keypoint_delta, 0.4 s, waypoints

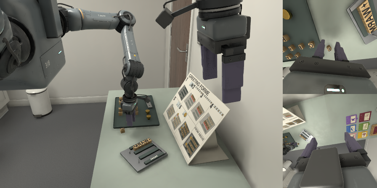R 143 165 365, 15 99 0, 5 -1 -100, 94. L -68 622 916, 0 100 0, -28 0 -96, 34. Base. Camera 697, -1 45 89, 100 2 0

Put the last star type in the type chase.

R500500500500500500500500500 L484500604469500524531500477 B500500500
